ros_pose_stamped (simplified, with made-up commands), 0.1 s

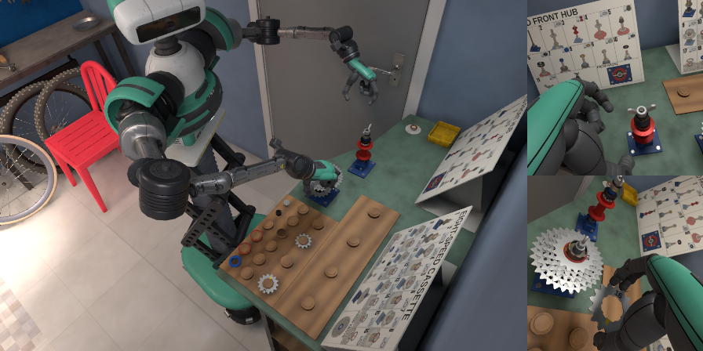R 452 -111 166, 1 1 -100, 68 74 1, 64, tips 15 7 125, 24 86 126, 6 87 125, -10 42 58, -22 41 53. L 525 213 251, -8 -42 -90, -98 20 -1, 40, tips 15 -9 117, 15 -85 118, 6 -43 75, -9 -40 66, -21 -39 60. Base. Camera 567 -792 995, -26 62 -74, 95 28 -10
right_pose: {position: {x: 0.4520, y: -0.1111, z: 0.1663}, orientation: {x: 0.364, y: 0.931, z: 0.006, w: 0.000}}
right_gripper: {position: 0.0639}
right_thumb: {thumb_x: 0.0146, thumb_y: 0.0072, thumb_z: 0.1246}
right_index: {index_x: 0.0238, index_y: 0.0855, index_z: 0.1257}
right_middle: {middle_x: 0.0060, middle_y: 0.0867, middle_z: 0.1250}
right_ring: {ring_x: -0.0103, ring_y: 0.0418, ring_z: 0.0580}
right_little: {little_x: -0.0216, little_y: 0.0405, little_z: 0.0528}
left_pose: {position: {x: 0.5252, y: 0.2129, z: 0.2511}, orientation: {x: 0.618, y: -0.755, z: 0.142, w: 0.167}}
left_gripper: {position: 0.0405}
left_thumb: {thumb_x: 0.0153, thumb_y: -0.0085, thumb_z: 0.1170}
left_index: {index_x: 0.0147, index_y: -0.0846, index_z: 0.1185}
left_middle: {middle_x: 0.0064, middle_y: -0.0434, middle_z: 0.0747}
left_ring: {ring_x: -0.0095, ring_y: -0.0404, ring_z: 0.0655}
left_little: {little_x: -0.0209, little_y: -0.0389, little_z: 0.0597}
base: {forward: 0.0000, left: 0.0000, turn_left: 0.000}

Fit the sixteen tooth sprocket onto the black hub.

right_pose: {position: {x: 0.4523, y: -0.0932, z: 0.1810}, orientation: {x: 0.444, y: 0.896, z: 0.006, w: 0.001}}
right_gripper: {position: 0.0490}
right_thumb: {thumb_x: 0.0152, thumb_y: 0.0132, thumb_z: 0.1246}
right_index: {index_x: 0.0235, index_y: 0.0825, index_z: 0.1257}
right_middle: {middle_x: 0.0060, middle_y: 0.0838, middle_z: 0.1247}
right_ring: {ring_x: -0.0106, ring_y: 0.0421, ring_z: 0.0576}
right_little: {little_x: -0.0213, little_y: 0.0405, little_z: 0.0527}
left_pose: {position: {x: 0.5253, y: 0.2131, z: 0.2510}, orientation: {x: 0.618, y: -0.755, z: 0.142, w: 0.168}}
left_gripper: {position: 0.0402}
left_thumb: {thumb_x: 0.0158, thumb_y: -0.0090, thumb_z: 0.1170}
left_index: {index_x: 0.0151, index_y: -0.0841, index_z: 0.1180}
left_middle: {middle_x: 0.0064, middle_y: -0.0434, middle_z: 0.0746}
left_ring: {ring_x: -0.0095, ring_y: -0.0404, ring_z: 0.0646}
left_little: {little_x: -0.0207, little_y: -0.0388, little_z: 0.0597}
